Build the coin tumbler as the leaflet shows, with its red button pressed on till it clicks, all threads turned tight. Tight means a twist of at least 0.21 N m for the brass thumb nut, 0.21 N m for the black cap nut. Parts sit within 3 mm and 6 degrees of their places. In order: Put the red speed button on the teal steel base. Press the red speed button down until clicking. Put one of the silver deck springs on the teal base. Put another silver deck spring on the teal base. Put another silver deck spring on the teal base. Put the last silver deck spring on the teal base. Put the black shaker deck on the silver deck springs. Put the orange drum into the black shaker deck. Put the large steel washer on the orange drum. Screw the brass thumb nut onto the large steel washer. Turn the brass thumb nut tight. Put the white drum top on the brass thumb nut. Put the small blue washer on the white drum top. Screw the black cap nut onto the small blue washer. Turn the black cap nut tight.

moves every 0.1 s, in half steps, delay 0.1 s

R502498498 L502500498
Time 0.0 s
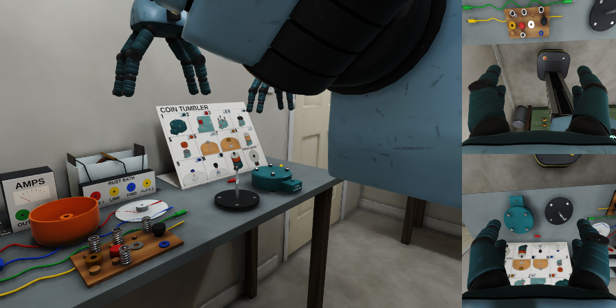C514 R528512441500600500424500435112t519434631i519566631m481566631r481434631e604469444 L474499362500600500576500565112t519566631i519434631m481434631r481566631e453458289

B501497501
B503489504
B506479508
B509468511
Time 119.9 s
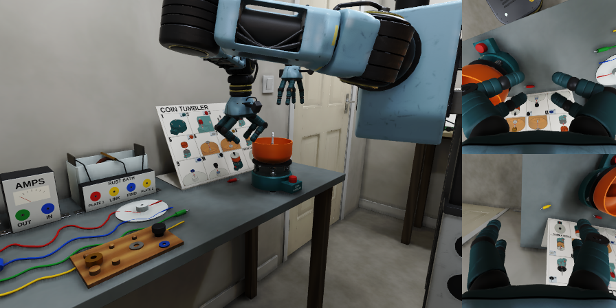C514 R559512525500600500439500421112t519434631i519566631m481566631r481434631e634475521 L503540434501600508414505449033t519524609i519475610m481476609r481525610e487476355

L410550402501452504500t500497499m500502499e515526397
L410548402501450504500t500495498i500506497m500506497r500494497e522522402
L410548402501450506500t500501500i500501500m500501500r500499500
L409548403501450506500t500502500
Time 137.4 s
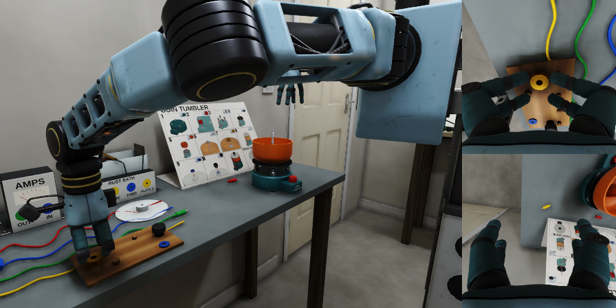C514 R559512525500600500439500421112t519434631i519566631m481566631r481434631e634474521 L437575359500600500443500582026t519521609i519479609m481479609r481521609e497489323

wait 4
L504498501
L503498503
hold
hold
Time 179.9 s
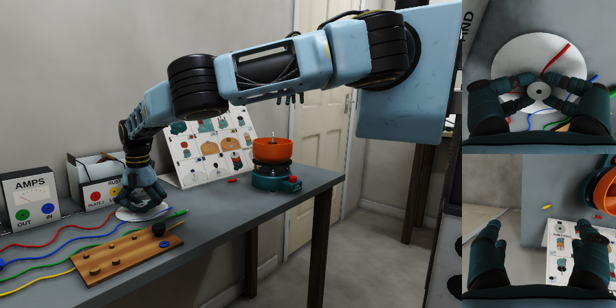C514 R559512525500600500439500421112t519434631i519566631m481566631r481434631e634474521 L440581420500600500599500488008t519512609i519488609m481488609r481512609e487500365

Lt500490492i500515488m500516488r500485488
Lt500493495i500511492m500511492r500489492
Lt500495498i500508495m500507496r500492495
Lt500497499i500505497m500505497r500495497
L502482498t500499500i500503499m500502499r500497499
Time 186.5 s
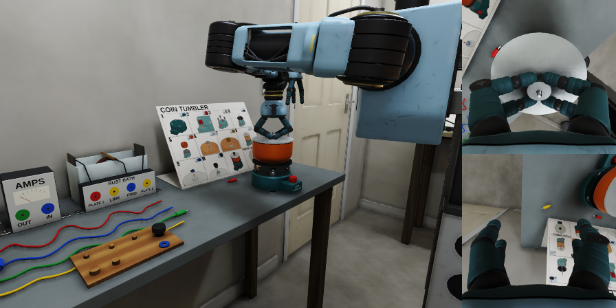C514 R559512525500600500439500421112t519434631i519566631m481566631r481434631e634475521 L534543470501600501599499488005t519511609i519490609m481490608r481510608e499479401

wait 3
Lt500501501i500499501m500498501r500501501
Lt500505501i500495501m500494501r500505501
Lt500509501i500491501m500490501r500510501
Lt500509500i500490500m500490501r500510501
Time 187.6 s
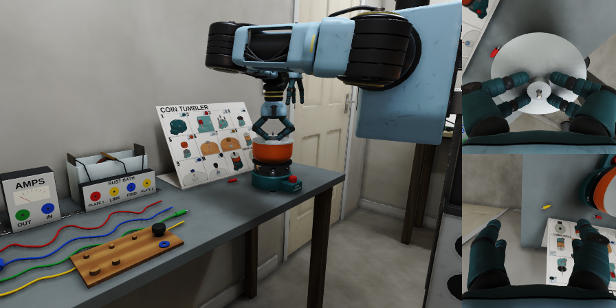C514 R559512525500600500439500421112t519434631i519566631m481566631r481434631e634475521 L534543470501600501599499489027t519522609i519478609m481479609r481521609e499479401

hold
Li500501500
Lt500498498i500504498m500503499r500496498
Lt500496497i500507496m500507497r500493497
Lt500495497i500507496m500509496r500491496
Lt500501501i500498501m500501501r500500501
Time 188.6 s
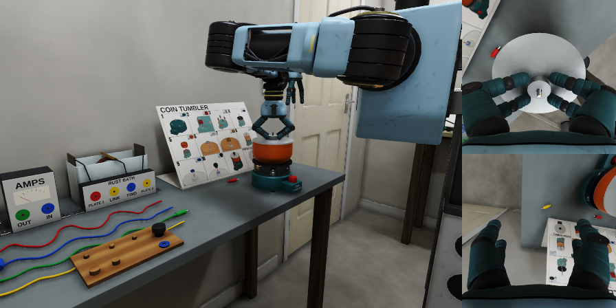C514 R559512525500600500439500421112t519434631i519566631m481566631r481434631e634475521 L534540470501600501599500489024t519520609i519480609m481480608r481520609e499478401

L468430450500486500500
L447450418500476500500
L431472396500468500500
L422490384498464500500
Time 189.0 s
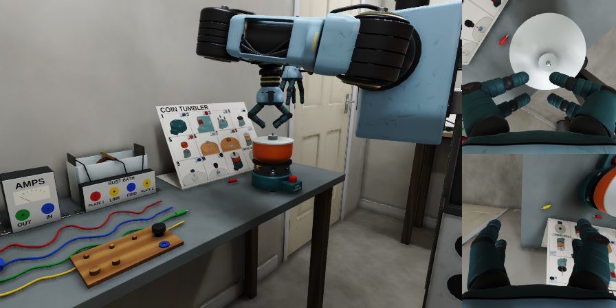C514 R559512525500600500439500421112t519434631i519566631m481566631r481434631e634475521 L527531460500600502600500499025t519521609i519480609m481479609r481521609e493474389

L419496379498462500500
L419500377498462500500
L419500377498462500500
L420500375498462500500e490506362
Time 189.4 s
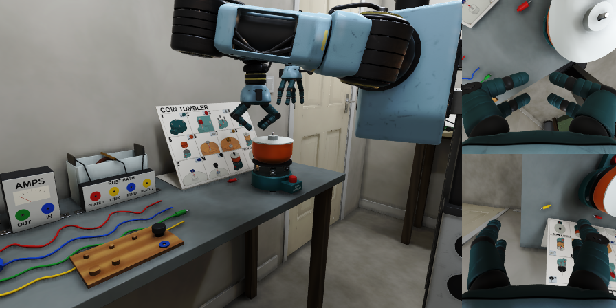C514 R559512525500600500439500421112t519434631i519566631m481566631r481434631e634475521 L514530440500600503598499520025t519521609i519480609m481479609r481521609e487475367

L420500375496462499500e501508361
L420500375496462499500e513512363
L419502377496462499500e522520366
L419502377498464502500e534520370
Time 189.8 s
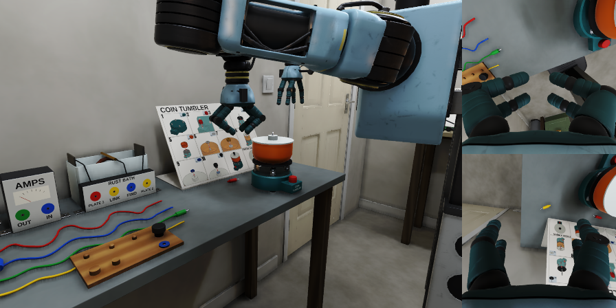C514 R559512525500600500439500421112t519434631i519566631m481566631r481434631e634474521 L501530421500600502592499540025t519521609i519480609m481479609r481521609e488477344

L419502377498464502500
L419500377498462502500
L419500377496462499500
L419502377496462499500
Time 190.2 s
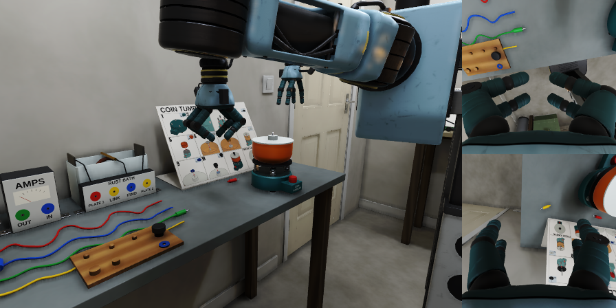C514 R559512525500600500439500421112t519434631i519566631m481566631r481434631e634475521 L488530401500600502581499558025t519521609i519480609m481479609r481521609e496481324

L419508377496462499500
L422524382498464502500
L427544389498466502500
L439574406498472502500
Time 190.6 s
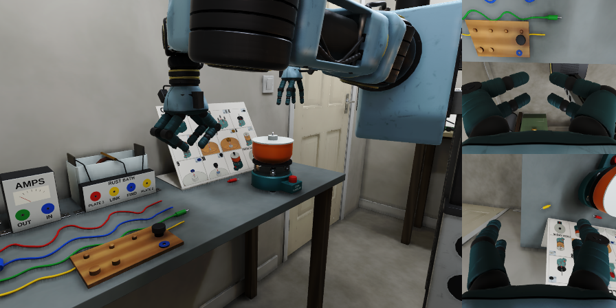C514 R559512525500600500439500421112t519434631i519566631m481566631r481434631e634475521 L475534382500600501568499574025t519521609i519480609m481479609r481521609e506485312

L455602426498478502500
L472626453498486502500
L485636474
L495640487
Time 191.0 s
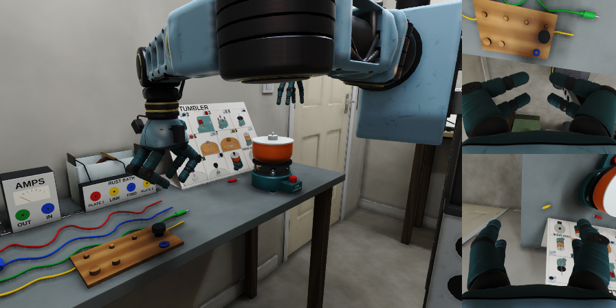C514 R559512525500600500439500421112t519434631i519566631m481566631r481434631e634475521 L469552373501600500560499580025t519521609i519480609m481479609r481521609e509487309

L499636494500498502500
L503616497
L503590497
L502556498
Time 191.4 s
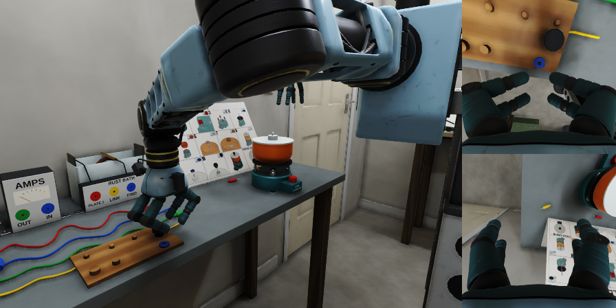C514 R559512525500600500439500421112t519434631i519566631m481566631r481434631e634474521 L469571372501600500560500580025t519521609i519480609m481479609r481521609e506489311

L502528498
hold
hold
hold
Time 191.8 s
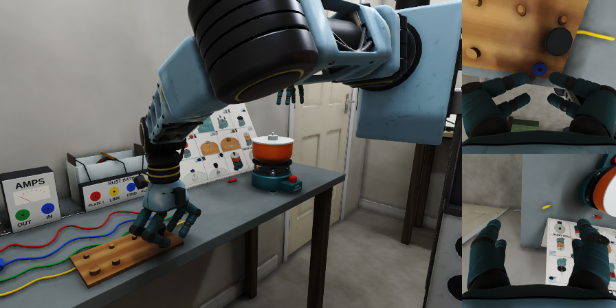C514 R559512525500600500439500421112t519434631i519566631m481566631r481434631e634474521 L469575372500600500560500580025t519521609i519480609m481479609r481521609e506489312

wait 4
L504500501
hold
hold
L502498500
L502498500
hold
hold
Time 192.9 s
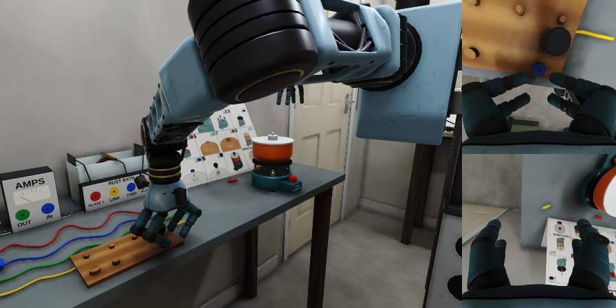C514 R559512525500600500439500421112t519434631i519566631m481566631r481434631e634474521 L469575372500600500560500580025t519521609i519480609m481479609r481521609e506490312

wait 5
L502512498
L503526497
L503532497
L502526498
L502516500
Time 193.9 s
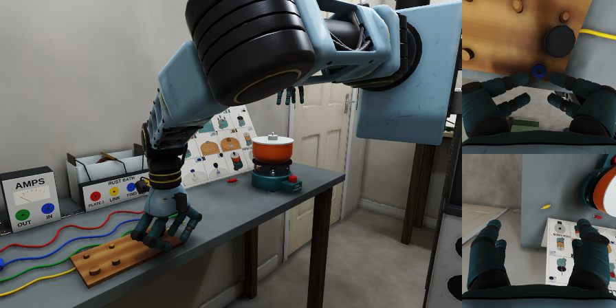C514 R559512525500600500439500421112t519434631i519566631m481566631r481434631e634474521 L469579372500600500560500580025t519521609i519480609m481479609r481521609e505490313

hold
hold
hold
Lt500495501i500505501m500505500r500495500
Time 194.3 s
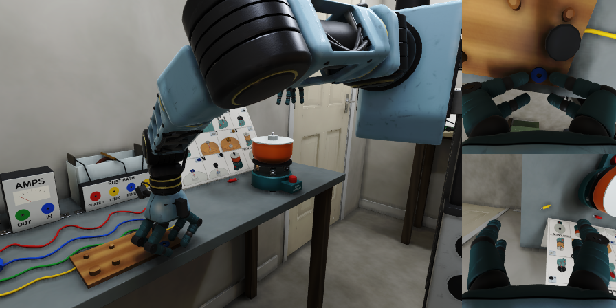C514 R559512525500600500439500421112t519434631i519566631m481566631r481434631e634474521 L469580372500600500560500580025t519521609i519480609m481479609r481521609e504490314

hold
Lt500495500i500505500m500505500r500495500
Lt500495500i500505500m500505500r500495500
Lt500495500i500505500m500505500r500495500
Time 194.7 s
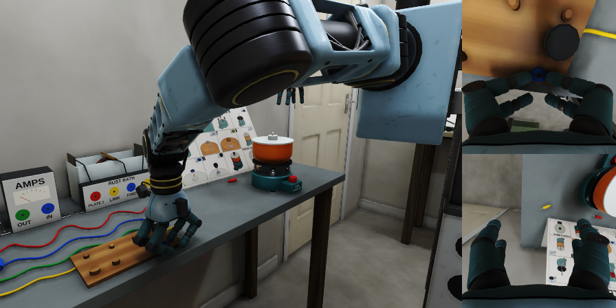C514 R559512525500600500439500421112t519434631i519566631m481566631r481434631e634475521 L469580372500600500560500580015t519515609i519484609m481485609r481515609e504490314

Lt500497500i500505500m500505500r500495500
Lt500501500i500499500m500505500r500495500
Lm500505500r500495500
Lm500505500r500495500
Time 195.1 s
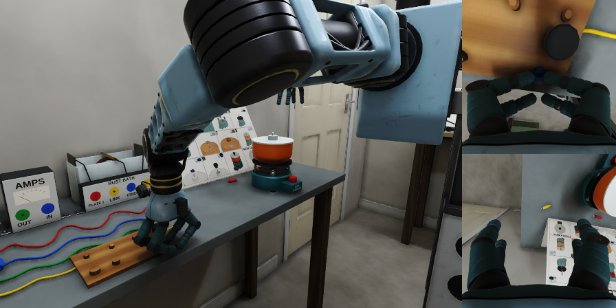C514 R559512525500600500439500421112t519434631i519566631m481566631r481434631e634475521 L469580372500600500560500580012t519514609i519486609m481490609r481510609e504490314

Li500499500m500505500r500495500
Lt500499500i500502499m500501499r500499499
Lt500497499i500505498m500502497r500498497
Lr500498497
Lt500497498i500505498m500503497r500497497
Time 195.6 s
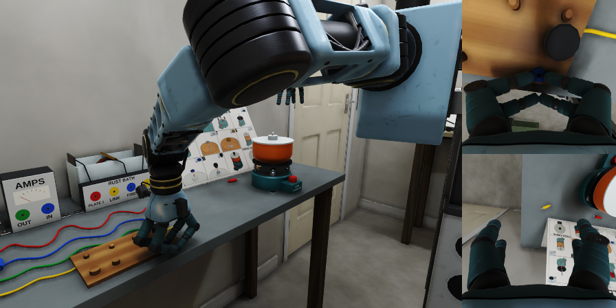C514 R559512525500600500439500421112t519434631i519566631m481566631r481434631e634474521 L469580372500600500560500580011t519513609i519486608m481493608r481507608e504490314

Lm500503498r500497498
Lt500496498i500506497m500504498r500496498
Lm500504497r500496497
hold
L502496498
L502474500
L505446505
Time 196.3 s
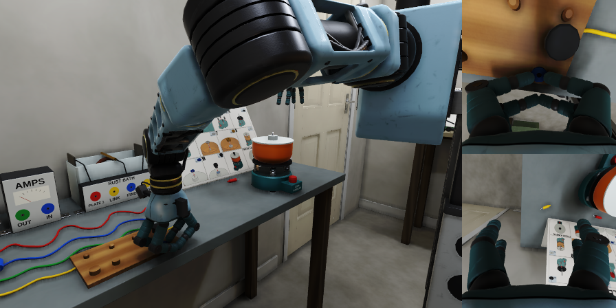C514 R559512525500600500439500421112t519434631i519566631m481566631r481434631e634475521 L469580372500600500560500580010t519513608i519487609m481494607r481506607e505490313

L519414523
L537400543
L560406571t500496498i500507496m500504498r500496498
L575424593
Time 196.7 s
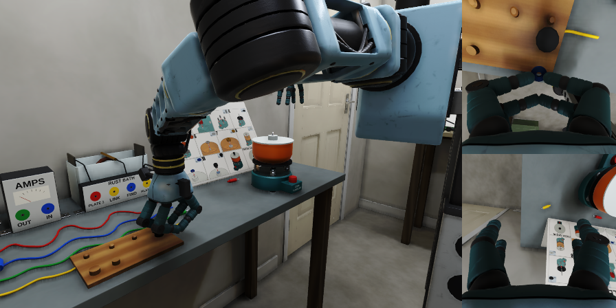C514 R559512525500600500439500421112t519434631i519566631m481566631r481434631e634474521 L472567377500600500559500580010t519513608i519487609m481494607r481506607e506489312

L587442606
L589450613
L591454613e440492585
L593454613
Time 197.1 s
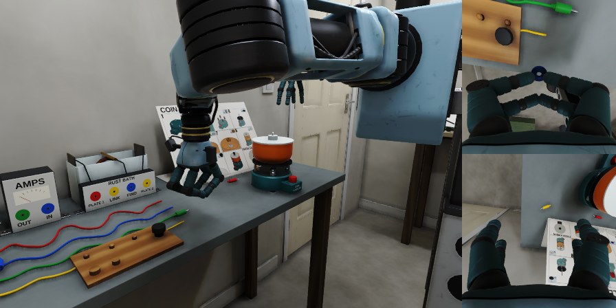C514 R559512525500600500439500421112t519434631i519566631m481566631r481434631e634474521 L485557394499600500559500580010t519513609i519487609m481494608r481506608e498488322

L593456613
L595456614
L593456613
L593456613e468480640
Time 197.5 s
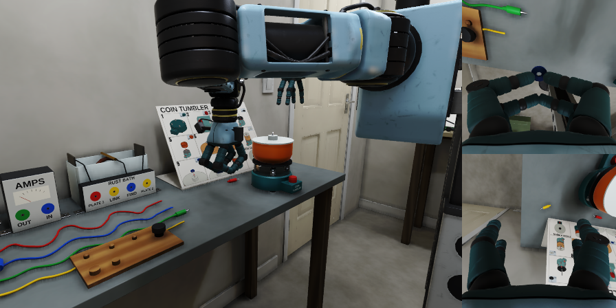C514 R559512525500600500439500421112t519434631i519566631m481566631r481434631e634474521 L500550413499600500559501580010t519513609i519487609m481494608r481506608e489486340

L593456613
L593456613
L593454613
L593456613
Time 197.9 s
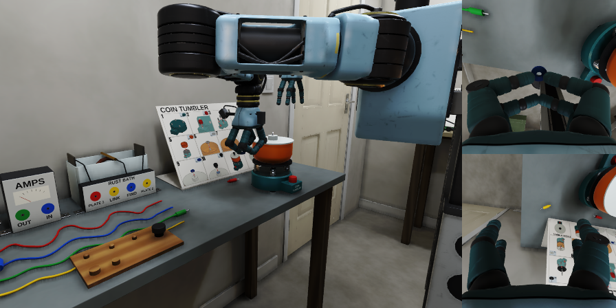C514 R559512525500600500439500421112t519434631i519566631m481566631r481434631e634475521 L514543432499600499559501580010t519513609i519487609m481494608r481506608e486483364

L591456613
L591456613
L590456611
L587460606
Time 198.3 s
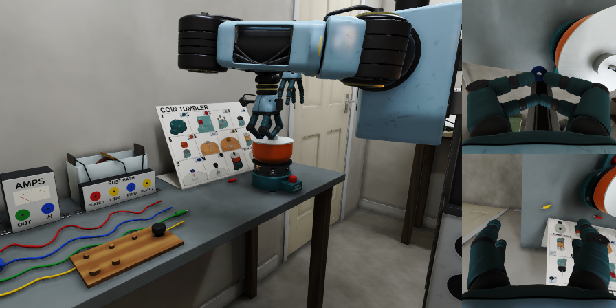C514 R559512525500600500439500421112t519434631i519566631m481566631r481434631e634475521 L529536451499600499560501580010t519513609i519487609m481494608r481506608e492480388

L569478585
L550498561
L527508533
hold
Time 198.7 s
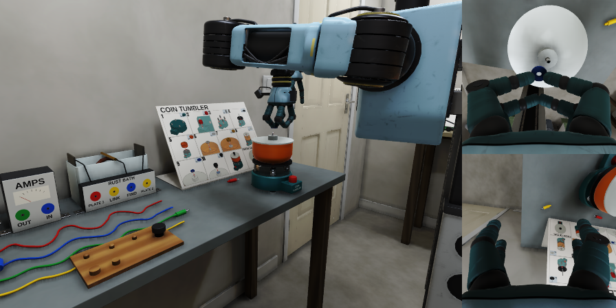C514 R560512525500600500439500421112t519434631i519566631m481566631r481434631e634475521 L540533465500600499560501580010t519513609i519487609m481494608r481506608e499479401

hold
hold
hold
hold
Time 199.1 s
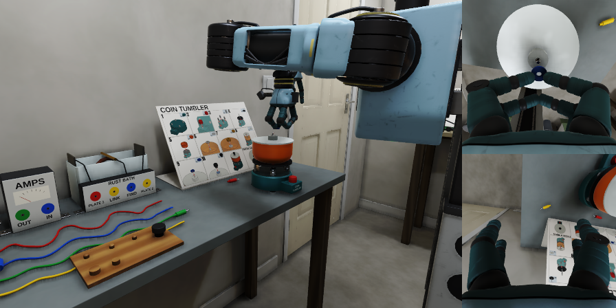C514 R559512525500600500439500421112t519434631i519566631m481566631r481434631e634475521 L541533466500600500559500580010t519513609i519487609m481494608r481506608e500479401

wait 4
L499500496
hold
hold
hold
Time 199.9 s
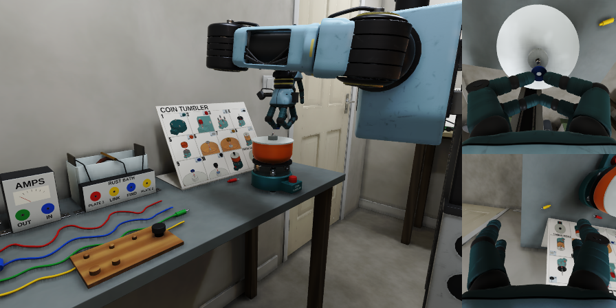C514 R559512525500600500439500421112t519434631i519566631m481566631r481434631e634475521 L540534466500600500559500580010t519513609i519487609m481494608r481506608e499479401

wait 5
L494500501
L489502504502500502500
L487504505
L488504506501500504500
L491506502
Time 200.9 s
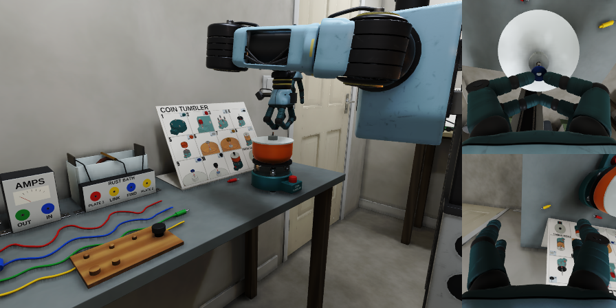C514 R559512525500600500439500421112t519434631i519566631m481566631r481434631e634475521 L539534467499600501560500580010t519513609i519487609m481494608r481506608e499479401

L496506501
L498506498
L500506498
L501508496
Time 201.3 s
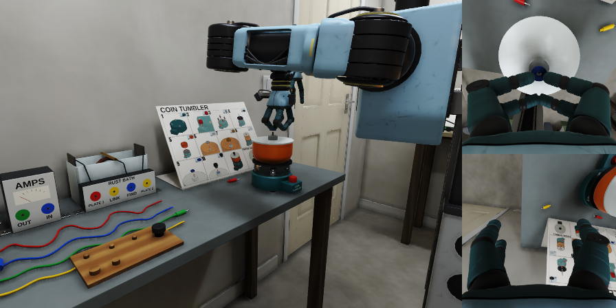C514 R559512525500600500439500421112t519434631i519566631m481566631r481434631e634475521 L538535467498600500560501580010t519513609i519487609m481494608r481506608e500480401

L501512496
L501516496
L500518498
L500514498
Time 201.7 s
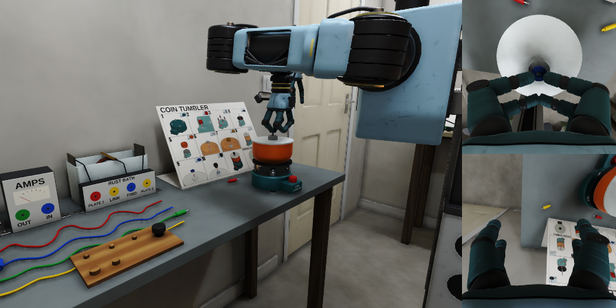C514 R559512525500600500439500421112t519434631i519566631m481566631r481434631e634475521 L538537467498600501560501580010t519513609i519487609m481494608r481506608e499481401

Li500507495
hold
hold
hold
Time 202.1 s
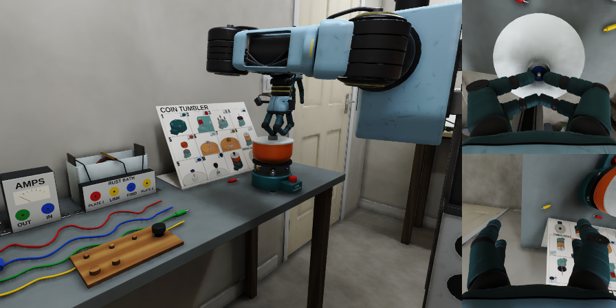C514 R559512525500600500439500421112t519434631i519566631m481566631r481434631e634475521 L538539467498600501560501580010t519513609i519487609m481494608r481506608e499481401

Lt500498499i500504497m500502498r500498498
Lt500500499i500500501m500500501r500500501
Lt500502500i500498500m500498500r500502500
Lt500505500i500495500m500496500r500504500
Lt500507501i500493500m500489500r500511500
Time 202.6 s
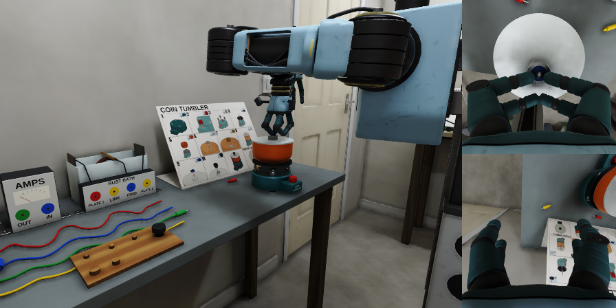C514 R559512525500600500439500421112t519434631i519566631m481566631r481434631e634475521 L538539467498600501560501580013t519515609i519486609m481492608r481508608e499481401

Lt500504500i500495500m500489500r500511500
Lt500502500m500491501
hold
hold
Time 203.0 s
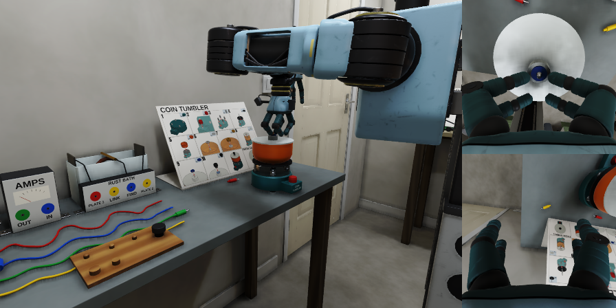C514 R559512525500600500439500421112t519434631i519566631m481566631r481434631e634475521 L538539467498600501560501580022t519519609i519481609m481481609r481519609e499481401

hold
L496476491500498500500t500502500i500498500m500498500r500503500
L487458483500494500500m500498500
L461464456500482498500m500498500
L432488427500468498500
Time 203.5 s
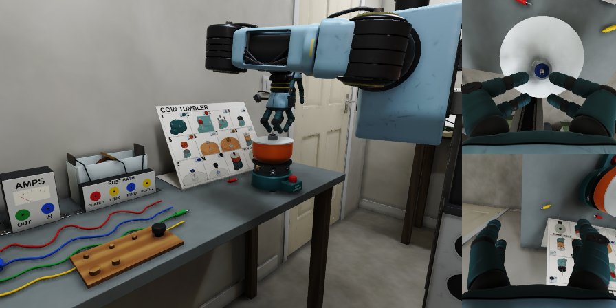C514 R559512525500600500439500421112t519434631i519566631m481566631r481434631e634475521 L536534465498600501557501582026t519521609i519479609m481480609r481521609e498479399

L409512405500458498500e442500393
L399524393500452500500
L398528391498452500500
L400528391498450500500
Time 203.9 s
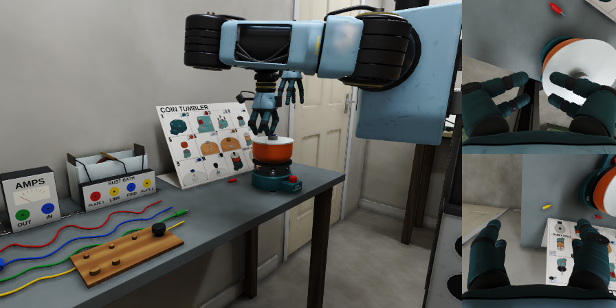C514 R559512525500600500439500421112t519434631i519566631m481566631r481434631e634475521 L521537449498600501535499594026t519521609i519479609m481479609r481521609e489480379

L400528391498450500500
L398528391498450500500
L398530391498450500500
L398530391498450500500
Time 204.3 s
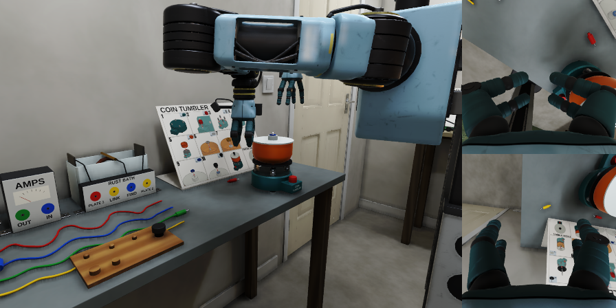C514 R559512525500600500439500421112t519434631i519566631m481566631r481434631e634475521 L504542432499600501508499600026t519521609i519479609m481479609r481521609e486483357

L398530391498450500500
L398530391498452500500
L398530391498452500500
L396528390500450500500e532508405
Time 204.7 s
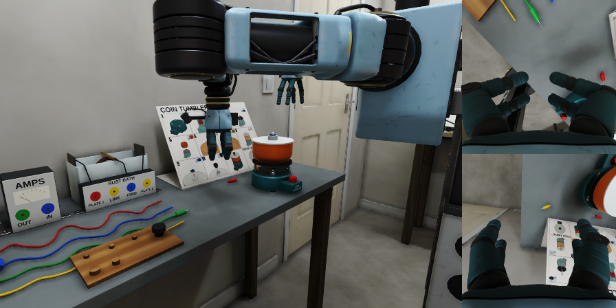C514 R559512525500600500439500421112t519434631i519566631m481566631r481434631e634475521 L488546415500600500480500598026t519521609i519479609m481479609r481521609e490486338

L396528390500450500500e534506415
L398530391500450500500e535504428
L403542394498452502500
L408556401498456502500
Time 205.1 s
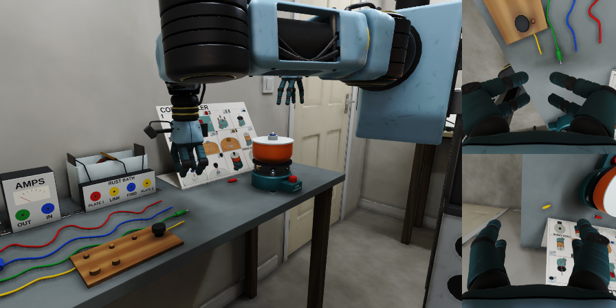C514 R559512525500600500439500421112t519434631i519566631m481566631r481434631e634474521 L471552397501600501454500589026t519521609i519479609m481479609r481521609e496487325

L424582419498464502500
L442600438500472502500
L466600461
L484586480500492502500
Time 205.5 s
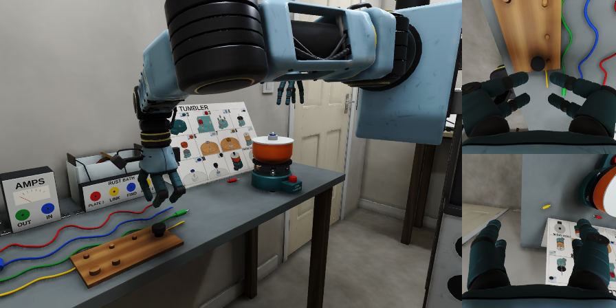C514 R559512525500600500439500421112t519434631i519566631m481566631r481434631e634474521 L460566386501600500439501579026t519521609i519479609m481479609r481521609e498489322

L495556493
hold
hold
hold
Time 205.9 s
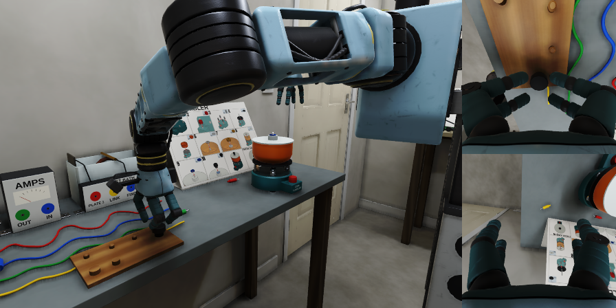C514 R559512525500600500439500421112t519434631i519566631m481566631r481434631e634474521 L460573385500600500438500579026t519521609i519479609m481479609r481521609e497491323

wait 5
L503498503
hold
hold
hold
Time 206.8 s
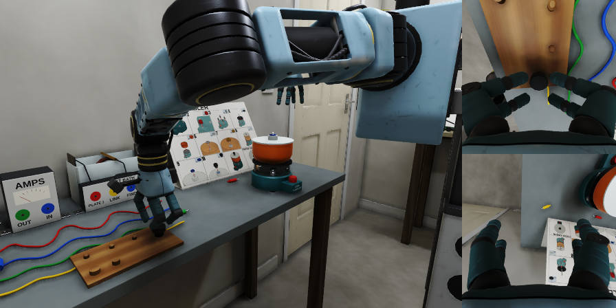C514 R559512525500600500439500421112t519434631i519566631m481566631r481434631e634474521 L460573385500600500438500579026t519521609i519479609m481479609r481521609e497491323

hold
L502514500t500495500i500505500m500505500r500495500
L504528501
L504532501t500495500i500505500m500505500
L504528501t500495500i500505500m500505500r500495500
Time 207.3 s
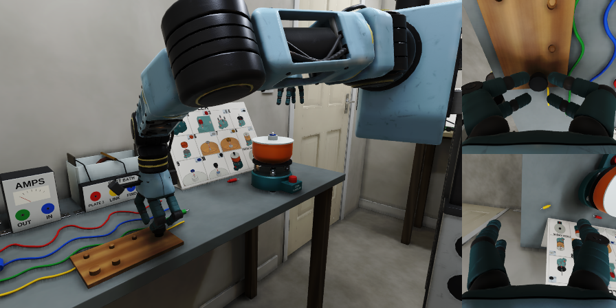C514 R559512525500600500439500421112t519434631i519566631m481566631r481434631e634474521 L460576385500600500438500579018t519517609i519482609m481483609r481518609e496492324

Lt500495500i500505500m500505500r500496501
Lt500495500i500505500m500505500r500496501
Li500505500m500504500r500495500
Lt500497498i500505497m500505497r500495497
